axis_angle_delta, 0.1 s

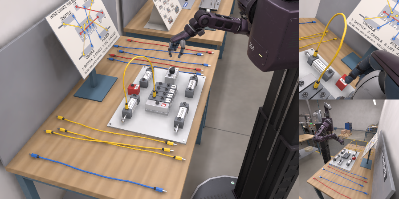R 294 -355 1124, 16 19 -97, 96 -24 11, 14, tips 12 20 105, 13 58 106, 6 36 62, -8 34 55, -18 33 50. Base. Camera 656 779 1839, -16 -75 -64, -98 21 -1

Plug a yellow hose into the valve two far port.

position: 2.8 5.9 -1.3; rotation: 0.14 0.14 0.98 14.3; gripper: 1.4; thumb: 0.0 0.0 0.0; index: 0.0 0.0 0.0; middle: 0.0 0.0 0.0; ring: 0.0 0.0 0.0; little: 0.0 0.0 0.0
base: 0.0 0.0 0.0
